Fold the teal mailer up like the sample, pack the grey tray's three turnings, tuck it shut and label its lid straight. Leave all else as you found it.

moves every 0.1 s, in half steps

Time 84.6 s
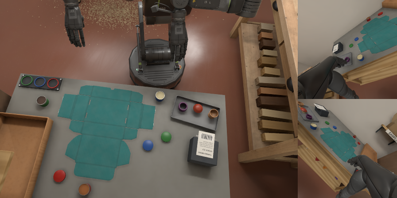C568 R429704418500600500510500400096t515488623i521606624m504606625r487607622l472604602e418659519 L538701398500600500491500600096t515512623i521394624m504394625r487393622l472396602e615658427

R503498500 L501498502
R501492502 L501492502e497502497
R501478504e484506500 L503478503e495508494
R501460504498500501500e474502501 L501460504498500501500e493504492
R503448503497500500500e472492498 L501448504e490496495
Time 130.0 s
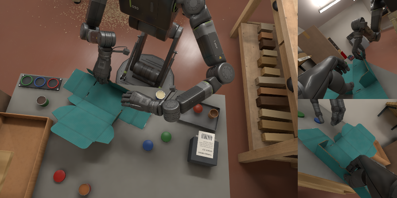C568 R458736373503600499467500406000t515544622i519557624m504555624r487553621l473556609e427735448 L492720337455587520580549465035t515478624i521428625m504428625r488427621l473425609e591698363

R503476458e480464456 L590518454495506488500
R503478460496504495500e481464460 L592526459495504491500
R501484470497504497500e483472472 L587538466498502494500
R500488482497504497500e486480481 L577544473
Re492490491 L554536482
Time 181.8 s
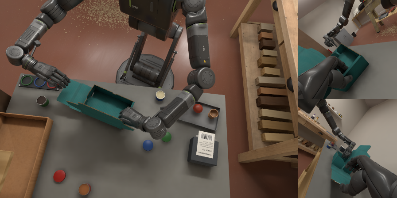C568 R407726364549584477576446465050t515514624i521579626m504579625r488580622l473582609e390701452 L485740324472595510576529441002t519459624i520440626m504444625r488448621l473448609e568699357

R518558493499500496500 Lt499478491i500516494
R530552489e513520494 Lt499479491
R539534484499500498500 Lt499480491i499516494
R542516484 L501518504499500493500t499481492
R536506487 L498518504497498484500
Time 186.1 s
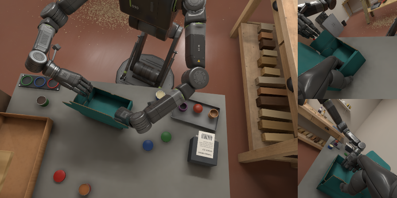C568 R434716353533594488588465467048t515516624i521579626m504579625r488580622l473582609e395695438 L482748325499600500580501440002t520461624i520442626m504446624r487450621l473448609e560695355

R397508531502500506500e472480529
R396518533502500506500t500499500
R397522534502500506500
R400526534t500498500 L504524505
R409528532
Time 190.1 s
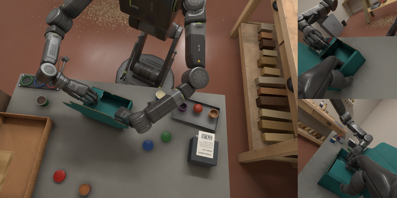C568 R440732347529595489589469467051t515513624i521579626m504579625r488580622l473582609e401699433 L482748325499600500580501440002t520461624i520442626m504446624r487450621l473448609e560695355

R505514496
hold
Rt500503500
hold
Rt500504500
R502504499501498502500t500501500i500495500m500495500r500495500l500496500 Lt499469485i500518493m501507497r501503499
R500506497502498506500 Lt502459476i499524489m501510495r501504498
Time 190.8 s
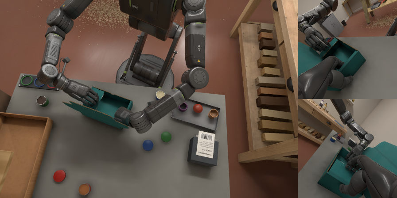C568 R440734347528595489589470467052t515512624i521579626m504579625r488579622l473581609e401700433 L482748325499600500580501440002t520461624i520442626m504446624r488450621l473448609e560695355

R499512496504496510500i500495500r500495500l500496500 Lt502458475l500501500
R496516493506496516500i500494500m500495500r500495500l500496500 Lm500510495
R496520493507494520500i500494500m500495500r500495500l500496500
R495520491508494522500i500494500m500495500r500495500l500496500
R495520491507492523500i500497500m500498500r500495500l500496500
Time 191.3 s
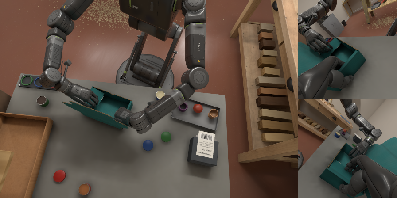C568 R439737345517598494593482469045t515512624i521571626m504573625r488571622l473575609e404696428 L482748325499600500580501440001t521461624i522442626m503447624r488451621l473449609e560695355

R493518492507492523500t500509500i499496499l500494500 Ll500499500
R495518494506494522500
R495520494506494519500t500509499i499495499m500498499r500497500l500495500
R495520497503496516500t500506499i500494499m500496499r500496500l500496500
R496518498503498513500t500505499i500494499l500496500
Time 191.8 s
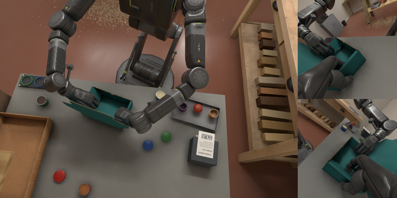C568 R437742344499600500597501475033t515521624i521567625m504570625r488565622l473567609e408693422 L482748325499600500580501440001t521461624i522442626m503447624r488451621l473448609e560695355

R496516501502500509500t500504500m500497500r500497500
R496512501501500507500t500504500i500496500r500498500l500497500
R493508501501500504500t500505500i500496500m500498500r500498500
R494504502t499506499i500495499m500497500r500498500l499497500
R493502504t499507499i500493499m500496500r500497500
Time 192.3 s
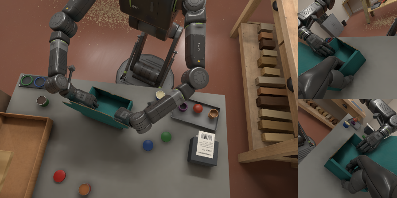C568 R436745344494600502597507475025t516525624i521563625m504566625r488561622l473563609e409693422 L482748325499600500580501440001t521461624i522442626m503447624r488451621l473448609e560695355

R493500504t500508498i500492498m500496499r500497500l500497500
R491500502499500498500t500509498i500490497m500496499r500497500
R491502502498500494500t500509498i499488497r500496499
R490502504495500486500t500510498r500496498
R489502502495502476500t500511497i499487496m500497499r500495498
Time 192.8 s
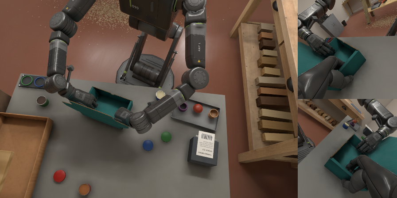C568 R436745344498600500597502475020t515528623i521563626m504563624r487559622l473560609e409694423 L482748325499600500580501440001t521460624i522442626m503447624r488450621l473448609e560695355

R489502502492502470500t501512497
R490504501491500468500t501514496i500484495m500495499l500499500
R493504501492500473500t501514496i500484495m500494499r501495498l500498500
R494504500494500478500t500515496i499483495
R496504501498500486500t500516496i499483494m500494498
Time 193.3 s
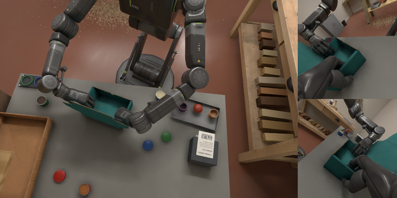C568 R435745344521598494594478476018t516529623i521563626m504562625r487559622l473558609e409698425 L482748325499600500580501440001t521461624i522442626m503447624r488451621l473448609e560695355

hold
R500504500501502502500t500518495i499482493m500494497r501494498
R502506499501502510500e491494502
R503508497503500519500t501519493i499482493m500494497
R506512498507500526500t501520493m500495498
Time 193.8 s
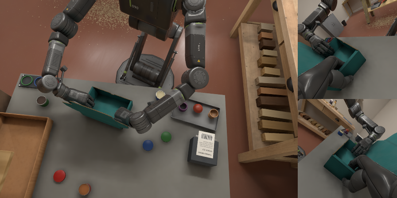C568 R435745344518598495595482475014t515531623i521560625m504560624r488557621l473558609e408697424 L482748325499600500580501441001t521461624i522442626m503447624r488451621l473448609e560695355

R506514498508500530500
R506518498509500532500t501522492i498482493
R504522499509500532500t501524491
R504524499509500532500t501526490
R500524500508500525500t502529489i498484494m500496499
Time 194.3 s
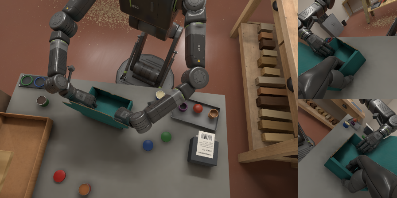C568 R436746344492600501596508475015t516528624i521558625m504557623r488555620l473558609e409693421 L482748325499600500580501441001t521461624i522442626m503447624r488451621l473448609e559695355

Rt502530488
R496522501t503532487i499484494
Rt503532486i500484493m501496498
hold
Rt503532486i499482493m500494499r500499500l500497500
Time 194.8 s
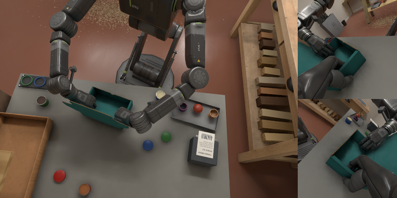C568 R434747344486599503596514475004t517535622i521554623m505554621r488554620l473558609e410692421 L482748325499600500580501441001t521461624i522442626m503447624r488451621l473448609e560695355

R507510499500500497500i498482493m500495499l500496500
R506508500498500491500t503532485m500495499r500498500
R503506500494500481500t503533484i501481491
R501504502493498471500t503534483m500495498r500498499
R500500503491498465500
